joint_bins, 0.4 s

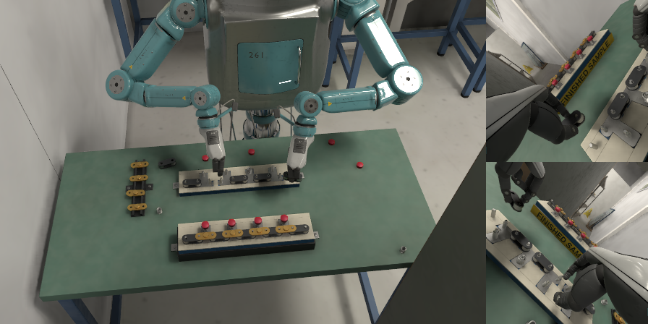R joints 24 48 -50 137 13 -86 61, 371 -183 64, 1 0 -100, 100 5 1, 17, tips 15 24 124, 15 69 125, 6 44 72. L joints 67 27 -88 115 28 -80 74, 436 34 77, 0 0 -100, -96 27 0, 3, tips 15 -34 124, 16 -60 125, 6 -44 63. Torso joints 369. Base. Camera 1254 -188 1170, -63 6 -78, 10 100 -1

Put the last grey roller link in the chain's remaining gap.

89 224 147 143 146 217 141 46 128 128 128 128 128 128 128 128 129 121 115 129 134 117 93 159 0 128 128 128 128 128 128 128 128 128 127 128 128 128
